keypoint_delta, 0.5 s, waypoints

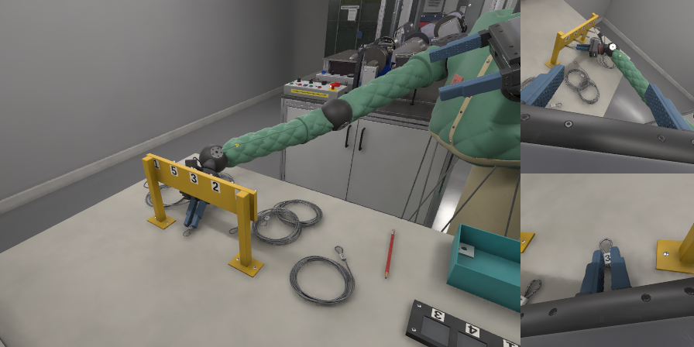R -189 494 607, -21 47 -86, -97 0 24, 10. L 300 98 502, -85 39 36, 24 -32 92, 110. Camera 512, -1 50 87, 100 1 0

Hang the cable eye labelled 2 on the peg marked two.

R500503497519501496480501506 L500500500501500500501500500
